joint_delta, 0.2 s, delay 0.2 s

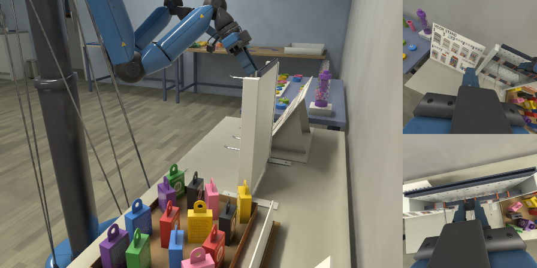R joints -14 8 120 -24 -100 34, 538 -194 1125, 50 -29 -82, -50 -87 0, 23. L joints -17 -9 141 0 -75 5, 490 88 1198, 80 -25 -54, -25 -97 7, 0. Torso joints 833. Base. Camera 258 -1136 1301, 12 92 -38, 99 -13 0

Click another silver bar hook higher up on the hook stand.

R511508488510510487486 L500500500500500500501 B500500500
